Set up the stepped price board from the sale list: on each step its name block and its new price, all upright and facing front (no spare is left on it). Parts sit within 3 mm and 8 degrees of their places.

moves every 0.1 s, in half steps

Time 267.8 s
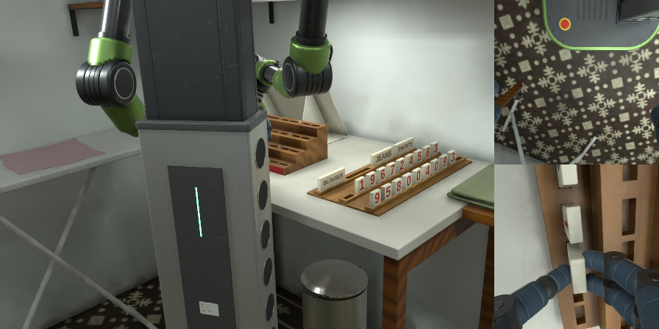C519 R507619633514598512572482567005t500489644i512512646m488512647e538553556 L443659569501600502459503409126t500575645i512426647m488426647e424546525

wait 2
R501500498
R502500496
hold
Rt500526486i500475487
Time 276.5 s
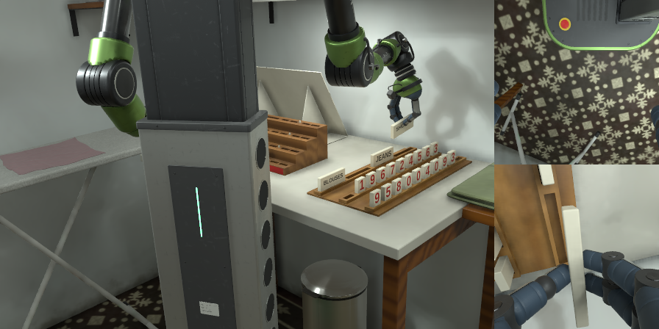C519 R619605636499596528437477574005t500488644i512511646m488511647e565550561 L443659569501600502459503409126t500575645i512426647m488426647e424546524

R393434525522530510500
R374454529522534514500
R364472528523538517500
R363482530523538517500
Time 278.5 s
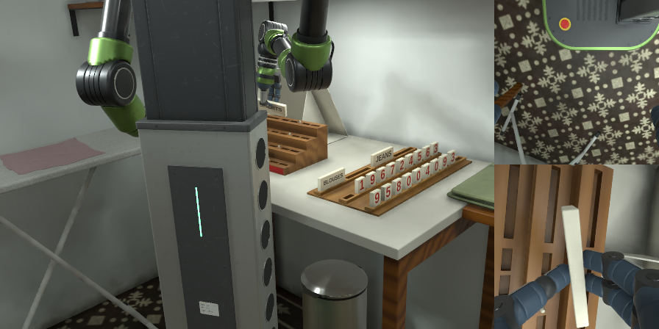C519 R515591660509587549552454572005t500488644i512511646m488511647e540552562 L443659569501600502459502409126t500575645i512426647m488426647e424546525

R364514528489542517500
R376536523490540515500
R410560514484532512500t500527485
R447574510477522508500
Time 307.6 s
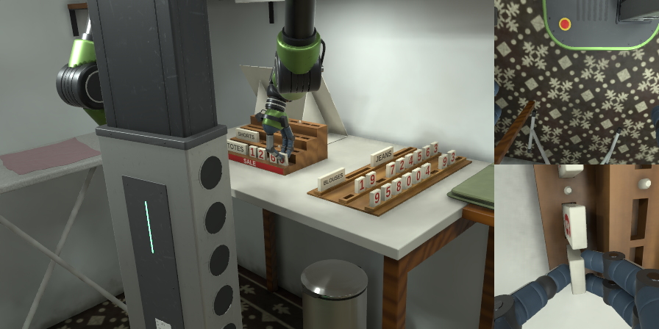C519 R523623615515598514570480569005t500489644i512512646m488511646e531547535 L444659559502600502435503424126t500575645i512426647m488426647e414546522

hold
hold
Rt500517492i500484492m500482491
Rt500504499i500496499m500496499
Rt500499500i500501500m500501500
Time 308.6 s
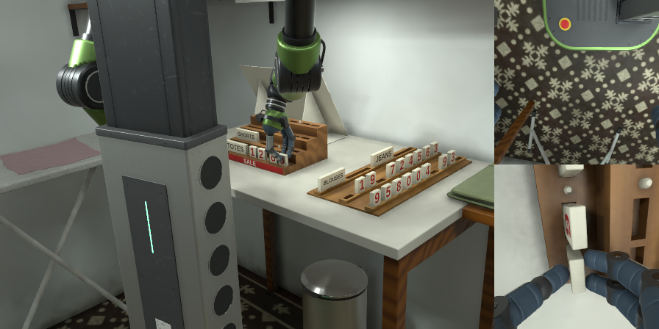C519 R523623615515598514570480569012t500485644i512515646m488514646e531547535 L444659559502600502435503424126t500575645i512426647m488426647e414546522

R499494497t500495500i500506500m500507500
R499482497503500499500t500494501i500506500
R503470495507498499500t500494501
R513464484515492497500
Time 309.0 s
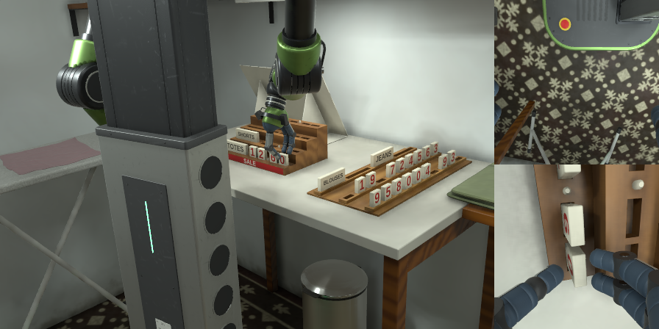C519 R523620615515598516569478569024t500480645i512520646m488520646e531548534 L444659559502600502435502424126t500575645i512426647m488426647e414546522

R527464472523482496500
R544470453523472495500
R559478443522466494500
R570484436517460494500
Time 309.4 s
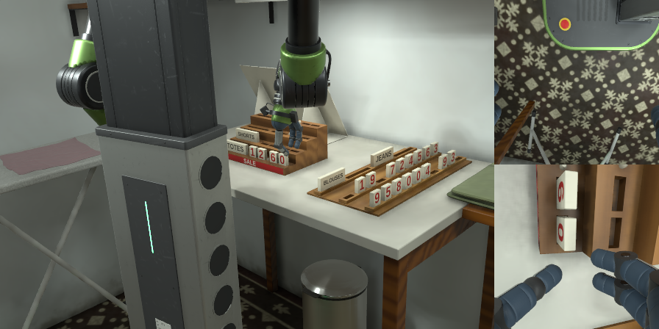C519 R530616609514594530558467575025t500479645i512521646m488521646e532553521 L444659559502600502435503424126t500575645i512426647m488426647e414546522

R574490431513456493500
R575494430511454492500
R574496431508452490500
R573498433506452489500
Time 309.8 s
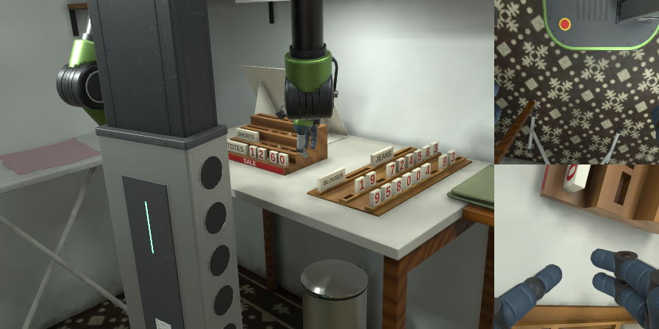C519 R542615599508592539536461585025t500479645i512521646m488521646e534556508 L444659559502600502435503424126t500575645i512426647m488426647e414546522

R572498435504452489500
R572498435501454489500
R570498436500454488500
R570498436497454489500
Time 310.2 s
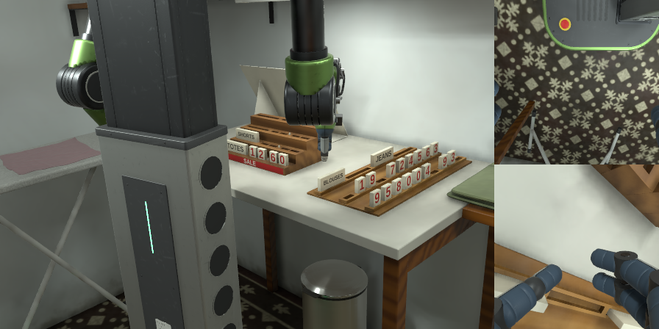C519 R554615589503591542511458590025t500479645i512521646m488521646e534557499 L444659559502600502435503424126t500575645i512426647m488426647e414546522

R569498437494454490500
R570496438490454490500
R570496438487454491500
R570496438485454490500
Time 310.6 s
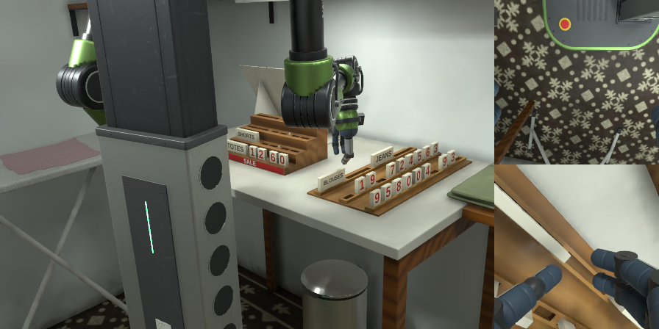C519 R565614579497593537485463592025t500479645i512521646m488521646e533557494 L444659559502600502435503424126t500575645i512426647m488426647e414546522

R569496440482454490500
R570496438480456491500
R570496438479456493500
R574496436479456493500
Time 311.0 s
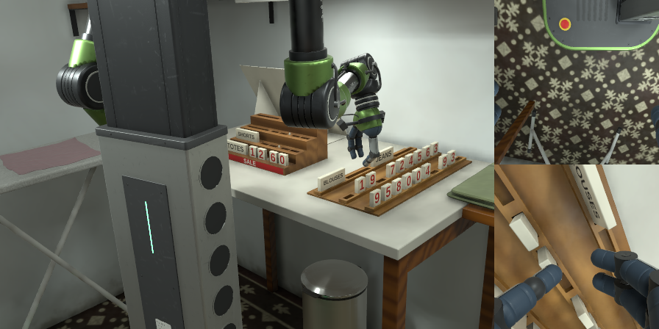C519 R577614569493596526461473588025t500479645i512521646m488521646e533557494 L444659559502600502435503424126t500575645i512426647m488426647e414546522

R575498434478458495500
R576500432478458495500
R575504434474462497500
R566508443470466500500
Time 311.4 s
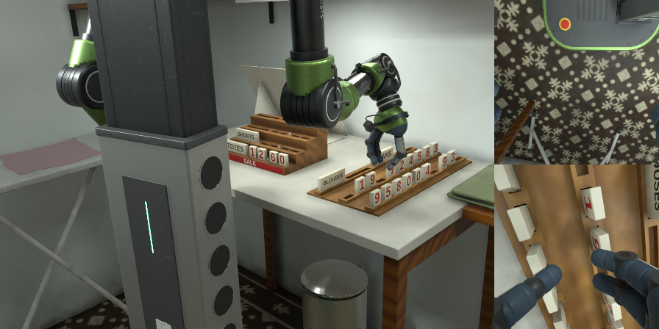C519 R589614559490599512442484580025t500479645i512521646m488521646e534557495 L444659559502600502435503424126t500575645i512426647m488426647e414546522

R555514455469474503500
R537520470473482503500
R521524482480488503500
R509518491488494500500
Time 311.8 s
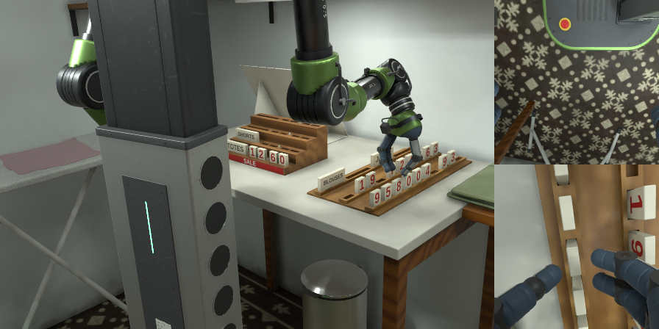C519 R595617553487599497434494575025t500479645i512521646m488521646e538557499 L444659559502600502435503424126t500575645i512426647m488426647e414546522

hold
hold
hold
hold
hold
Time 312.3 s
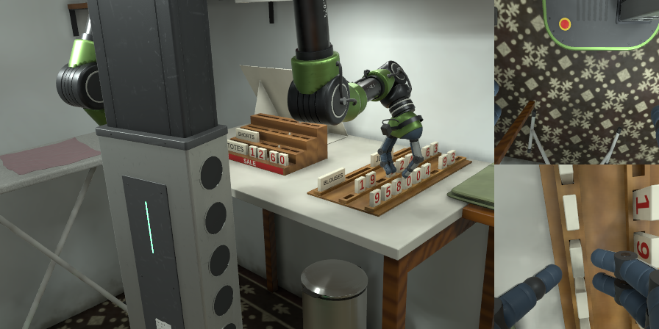C519 R595618553488599496434495575025t500479645i512521646m488521646e538557500 L444659559502600502435503424126t500575645i512426647m488426647e414546522

hold
R498502499
hold
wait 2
R498514499
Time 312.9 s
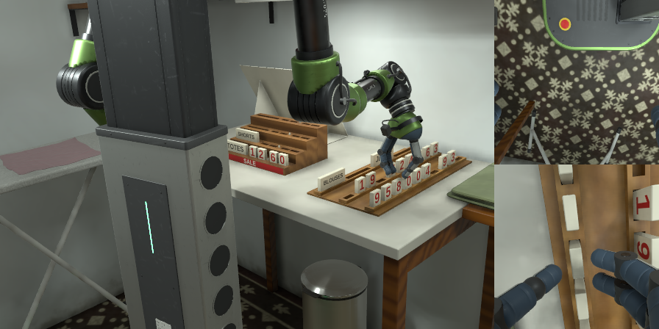C519 R595618553488599496434495575025t500479645i512521646m488521646e538557500 L444659559502600502435503424126t500575645i512426647m488426647e414546522

R496530498t500503500i500497500m500497500
R496538498t500504500i500496500m500496500
R498534499i500496500m500496500
R498522499500500500500t500504500i500496500m500496500
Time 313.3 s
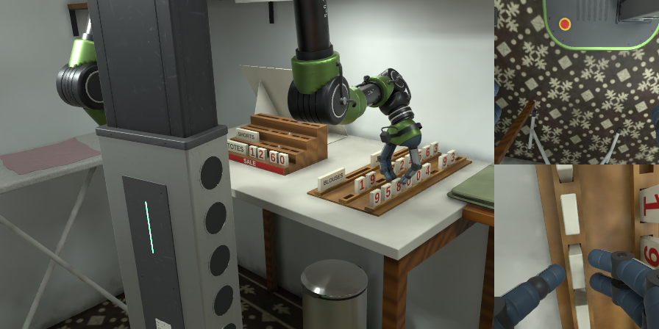C519 R595623553488599495434495575020t500481645i512518646m488518646e538557500 L444659559502600502435503424126t500575645i512426647m488426647e414546522

R498512499t500504500i500496500m500496500
Ri500496500m500496500
R500498500t500504500i500496500m500496500
R500482500505500498500t500504500i500496500m500496500
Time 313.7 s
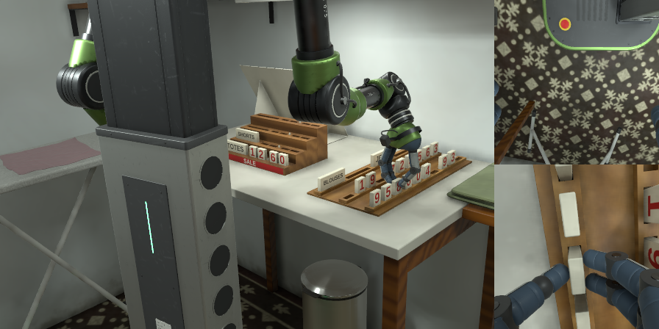C519 R595625553488599495434495575011t500486645i512514646m488514646e538557501 L444659559502600502435503424126t500575645i512426647m488426647e414546522

R498464499510502499500t500499500i500495500m500495500
R494450503521506495500t500505498i500496498m500496498
R484444512531512494500t500517492i500488494m500488494
R466442534534520496500t500528484i500481490m500481490
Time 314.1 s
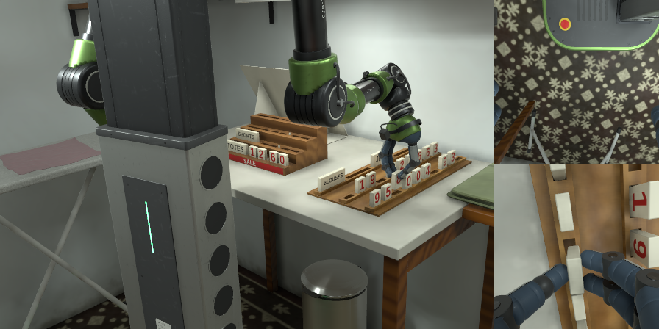C519 R594619554490599505436490576007t500487645i512511646m488511646e536557497 L444659559502600502435502424126t500575645i512426647m488426647e414546522

R446446557531528501500t500529483i500479489m500479489
R429458580528534504500t500527484i500478489m500478489
R420470591526540507500
R416482595525542509500
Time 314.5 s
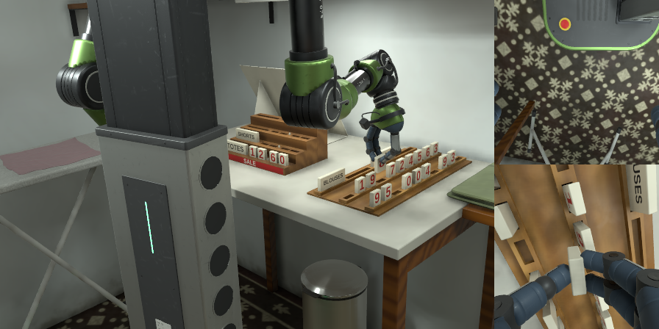C519 R584611565492597523449476583005t500489644i512511646m488511646e534557495 L444659559502600502435503424126t500575645i512426647m488426647e414546522

R416488595526542512500
R417492593525542513500
R417494589524542515500
R417494589521544516500
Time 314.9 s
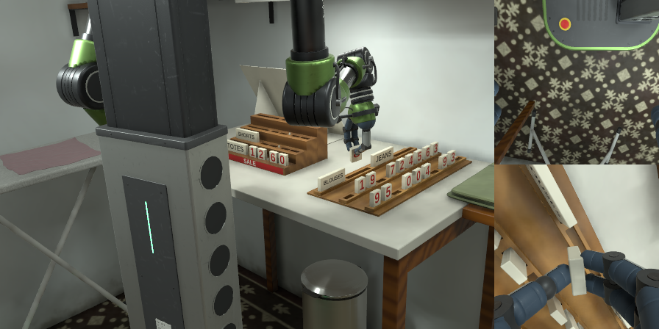C519 R571610581493593537471462588005t500489644i512511646m488511646e534557497 L444659559502600502435503424126t500575645i512426647m488426647e414546522

R419494590518544517500
R418494592515544518500
R418494592510546519500
R418494592506546519500
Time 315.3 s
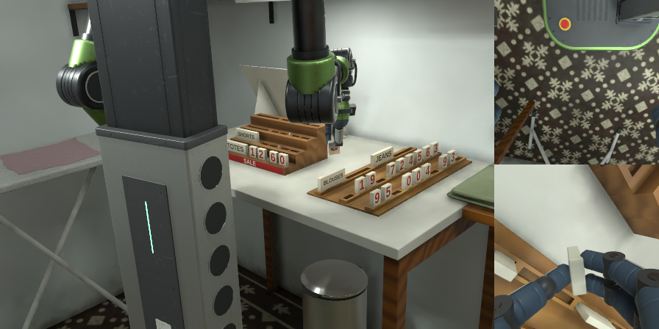C519 R558609595496588547497453588005t500489644i512511646m488511646e535557502 L444659559502600502435503424126t500575645i512426647m488426647e414546522

R419494590501546519500
R419492590498546520500
R419492590497546519500
R418492592493546517500
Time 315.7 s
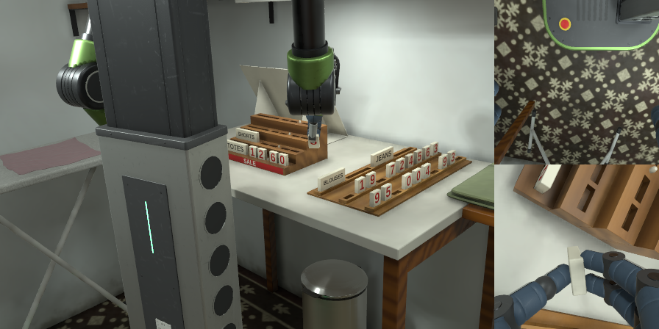C519 R545608610499588547524455586005t500489644i512511646m488511646e536555514 L444659559502600502435503424126t500575645i512426647m488426647e414546522

R418492592491546516500
R416492595491546516500
R413492596491546516500
R412494598491546513500
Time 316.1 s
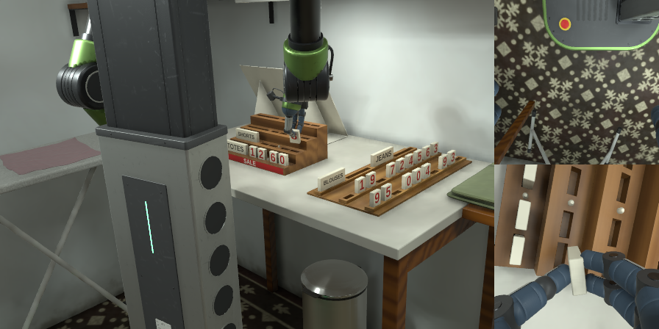C519 R532607625504591542549462579005t500489644i512511646m488511646e534550529 L444659559502600502435503424126t500575645i512426647m488426647e414546522

R413498596489544512500
R424506584481538510500
R441514566474530511500
R463522542475522509500t500525486
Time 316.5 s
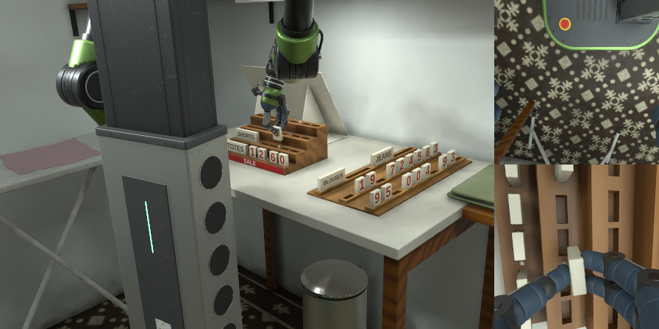C519 R520608638507594534565470570005t500489644i512511646m488511646e531539548 L444659559502600502435503424126t500575645i512426647m488426647e414546522

R480524521478514506500
R490518506
hold
R500502496
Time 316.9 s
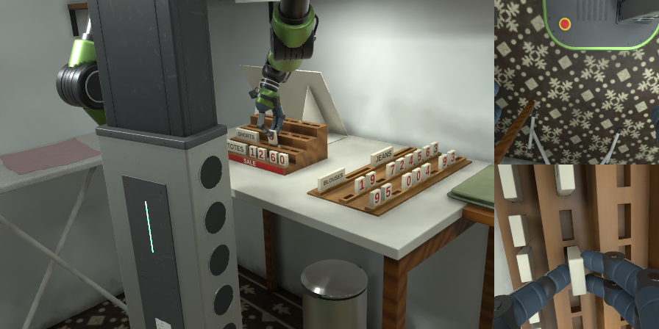C519 R517612642506597522572480567005t500489644i512511646m488511646e530531558 L444659559502600502435502424126t500575645i512426647m488426647e414546522

hold
hold
hold
hold
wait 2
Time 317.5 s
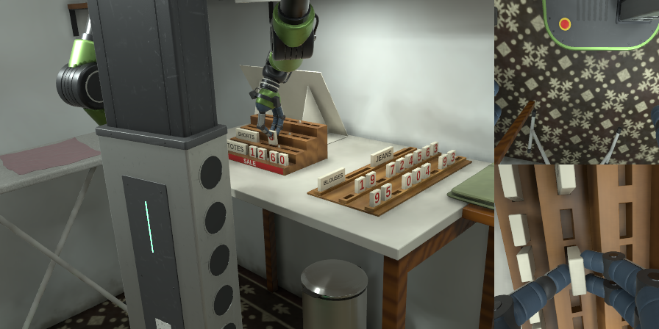C519 R517612642506597522572480567005t500489644i512511646m488511646e530531558 L444659559502600502435502424126t500575645i512426647m488426647e414546522

R500496496
hold
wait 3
R502502496499502502500
R502506496
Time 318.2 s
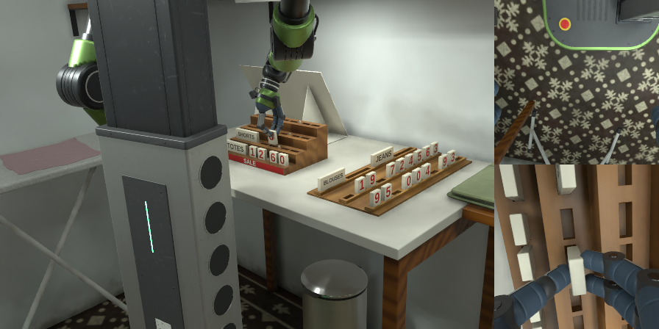C519 R517612642506597522572481567005t500489644i512511646m488511646e530531558 L444659559502600502435502424126t500575645i512426647m488426647e414546522

R502510496
R500512496
R500514496
R500514496
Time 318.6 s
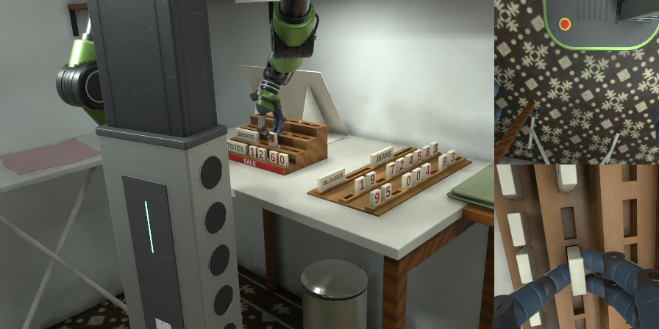C519 R517614641506598521572481566005t500489644i512511646m488511646e530531558 L444659559502600502435503424126t500575645i512426647m488426647e414546522

R500514496
R501510498
hold
hold
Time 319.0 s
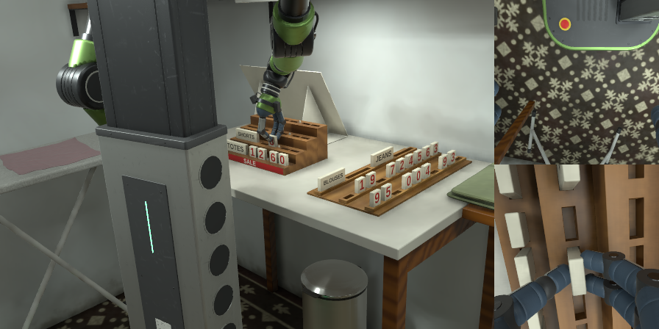C519 R517616641505598522572481566005t500489644i512511646m488511646e530530559 L444659559502600502435503424126t500575645i512426647m488426647e414546522

Ri500477488m500477488
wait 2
Rt500517492i500485493m500485493
Rt500504499i500496499m500496499
Rt500499500i500501500m500501500
Rt500499500i500502500m500502500
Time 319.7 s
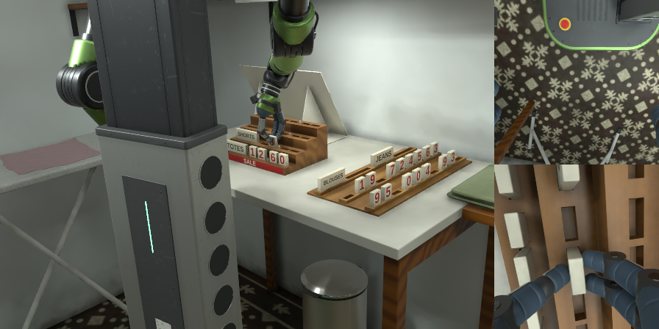C519 R517616641505598522572481566009t500487644i512513646m488513646e530529559 L444659559502600502435502424126t500575645i512426647m488426647e414546522

hold
hold
R499494497t500495500i500505500m500505500
R500482496503500499500t500491500i500508500m500508500
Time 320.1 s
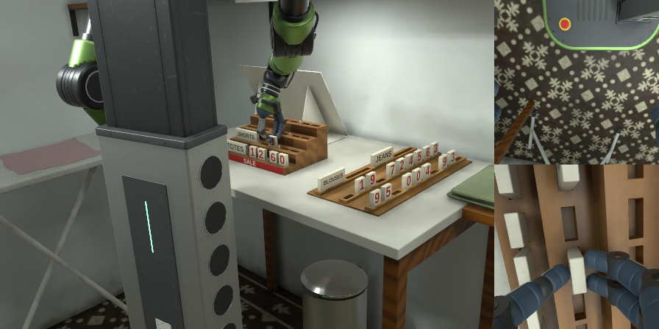C519 R517616641506597522572481566014t500484644i512516646m488516646e530530559 L444659559502600502435503424126t500575645i512426647m488426647e414546522

R502470492507498499500t500491501i500507500m500506500
R511460481518494496500t500495501i500504500
R522458464526486494500t500499501
R542466436527474492500
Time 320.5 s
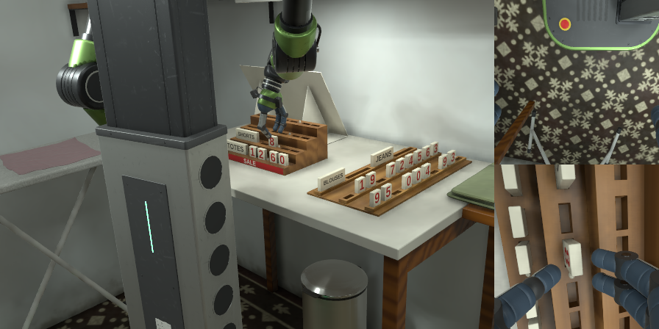C519 R519610639506595531569474567026t500478645i512521646m488521646e530538550 L444660559502600502435502424126t500575645i512426647m488426647e414546522

R559476414523466492500
R570490397516458488500
R576498391512456486500
R574504390509454484500
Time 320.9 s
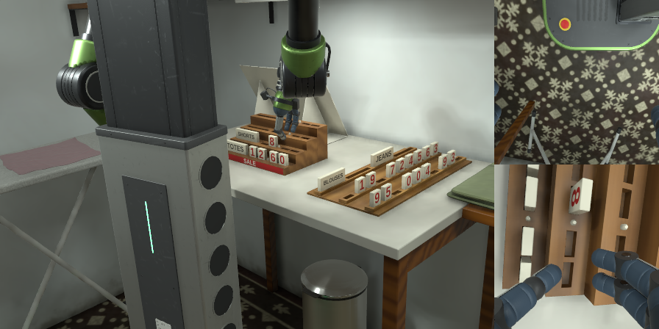C519 R530608624503591541551463578026t500478645i512521646m488521646e533549531 L444659559502600502435503424126t500575645i512426647m488426647e414546522

R573506392509454484500
R572506394507454483500
R571508395506454481500
R569506399504454480500
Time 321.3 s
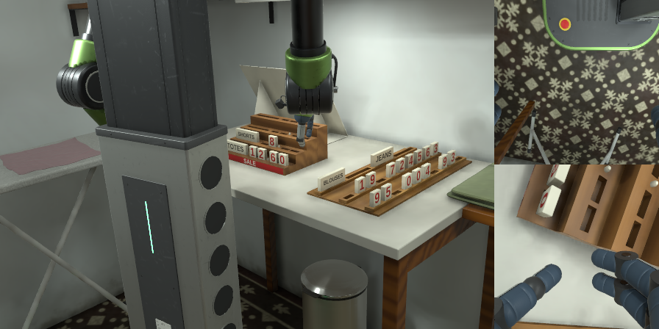C519 R541609608500589546526456586026t500478645i512521646m488521646e535555514 L444659559502600502435503424126t500575645i512426647m488426647e414546522

R569506399503456479500
R568506401498456478500
R568508401495456479500
R567506402491456479500
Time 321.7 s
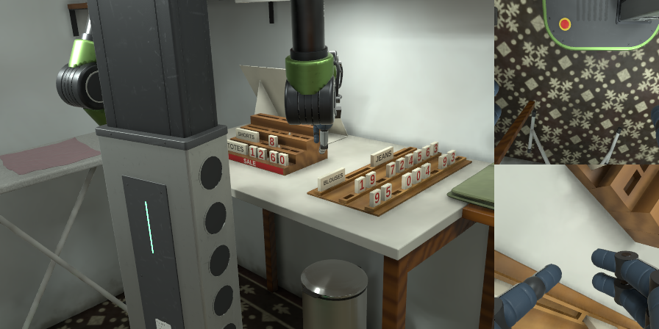C519 R552610592499589546499454589026t500478645i512521646m488521646e534557500 L444659559502600502435503424126t500575645i512426647m488426647e414546522

R567506402486456479500
R567506402484458480500
R567506402481458480500
R568506401480458482500
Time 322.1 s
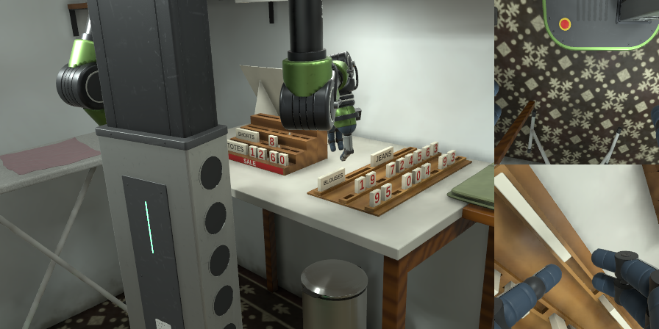C519 R563611577498593538473463589026t500478645i512521646m488521646e532557491 L444659559502600502435503424126t500575645i512426647m488426647e414546522

R568506401479458484500
R570508397478458486500
R574508395478458486500
R575510393478458486500
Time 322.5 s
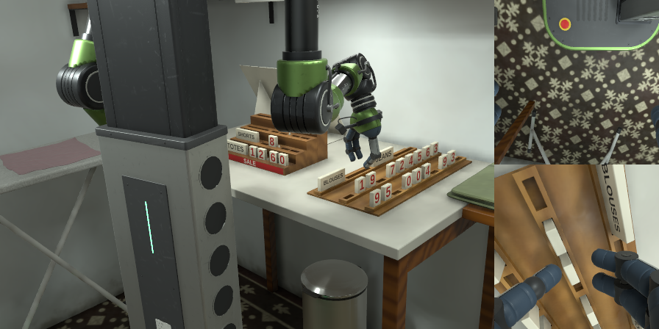C519 R575612560498596527451476583026t500478645i512521646m488521646e528557484 L444659559502600502435503424126t500575645i512426647m488426647e414546522

R572514398476460489500
R561518415472468494500
R546522436467476498500
R531526460470484500500
